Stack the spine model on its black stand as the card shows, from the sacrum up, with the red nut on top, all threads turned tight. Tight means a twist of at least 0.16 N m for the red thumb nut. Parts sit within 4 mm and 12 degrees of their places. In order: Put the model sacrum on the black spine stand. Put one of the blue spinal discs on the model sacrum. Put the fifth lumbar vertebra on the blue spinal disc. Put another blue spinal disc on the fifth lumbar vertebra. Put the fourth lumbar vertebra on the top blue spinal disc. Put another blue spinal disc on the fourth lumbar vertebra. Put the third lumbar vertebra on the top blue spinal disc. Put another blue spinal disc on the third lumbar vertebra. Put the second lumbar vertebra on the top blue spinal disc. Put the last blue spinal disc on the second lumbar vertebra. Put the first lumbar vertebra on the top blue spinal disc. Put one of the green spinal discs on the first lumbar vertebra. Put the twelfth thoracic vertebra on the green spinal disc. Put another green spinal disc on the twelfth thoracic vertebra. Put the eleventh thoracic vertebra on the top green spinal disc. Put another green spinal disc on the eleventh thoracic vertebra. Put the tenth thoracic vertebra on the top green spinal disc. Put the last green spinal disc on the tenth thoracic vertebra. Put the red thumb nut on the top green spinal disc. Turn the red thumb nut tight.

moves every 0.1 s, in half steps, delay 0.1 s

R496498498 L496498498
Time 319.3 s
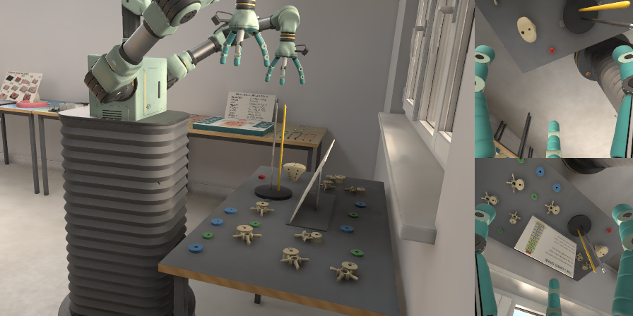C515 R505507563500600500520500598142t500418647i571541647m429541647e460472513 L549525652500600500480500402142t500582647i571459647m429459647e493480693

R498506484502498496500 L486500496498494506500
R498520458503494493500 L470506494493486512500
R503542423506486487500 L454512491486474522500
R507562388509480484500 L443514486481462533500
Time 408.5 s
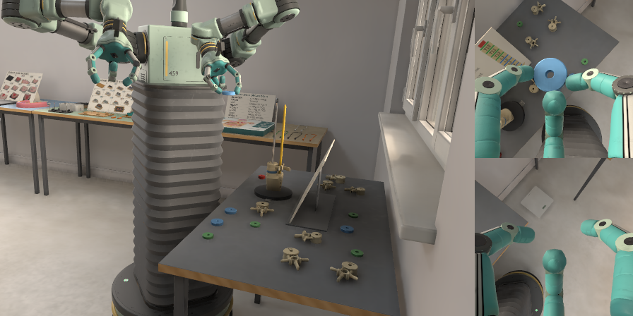C515 R425525497513580441402520507050t500466639i539522647m518490595e348479544 L493533561536576447435480427037t500524634i530482648m518511595e536461593

hold
L504498506
hold
hold
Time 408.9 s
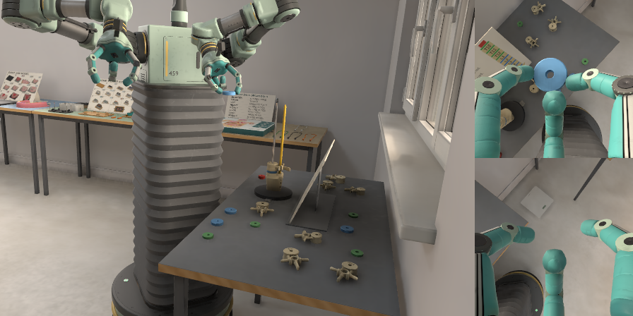C515 R425525497513580441402520507050t500466639i539522647m518490595e348479544 L493533561536576447435480427037t500524634i530482648m518511595e536461593

hold
B497503503
B488512513
B476523526
B465532536
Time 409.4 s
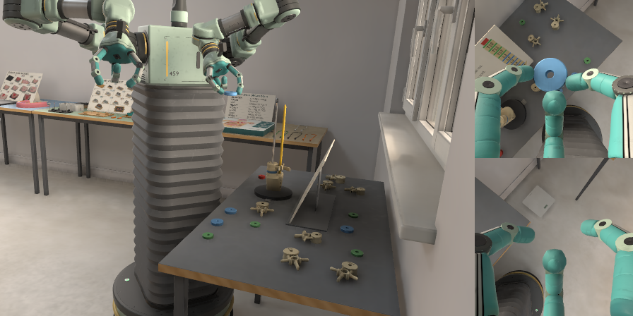C515 R428526498514581442402521505050t500466639i539522647m518490595e350479545 L495533564538577448437480425037t500524634i530482648m518511595e538461597

B461535540
B463533538
B472526530
B485514516
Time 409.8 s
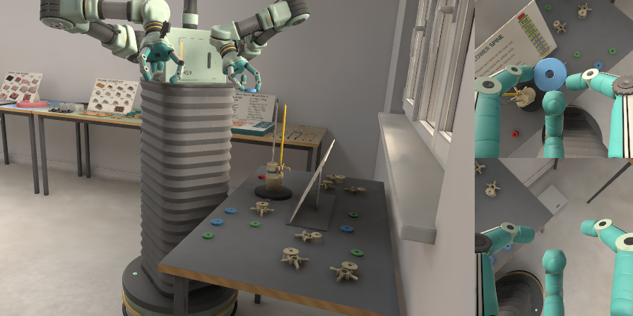C515 R452523522520580443402520494050t500466639i539522647m518490595e367479554 L512532594542576451445478419037t500524634i530482648m518511595e548461626

B493510510
B491517516
B482531528
B475541537
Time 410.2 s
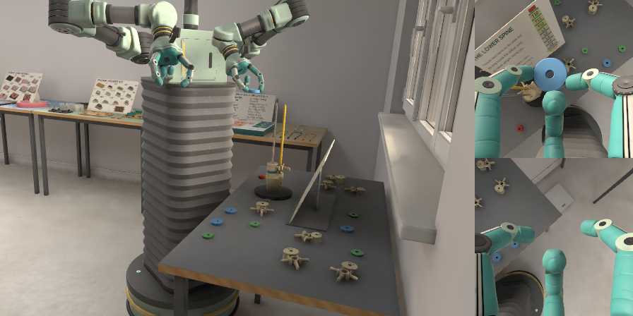C515 R458527522523581446403521491050t500466639i539522647m518490595e375480559 L515534598545577455449481416037t500524634i530482648m518511595e552461637

B473546540
B476542536
B482531526
B491514512
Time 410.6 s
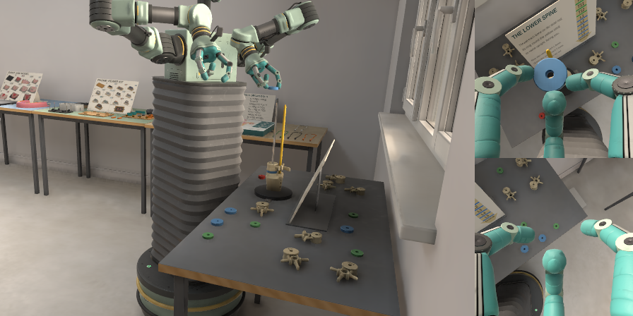C515 R486522551528579446404519479050t500466639i539522647m518490595e396478569 L534532631549576457458478412037t500524634i530482648m518511595e565460667

hold
hold
hold
hold
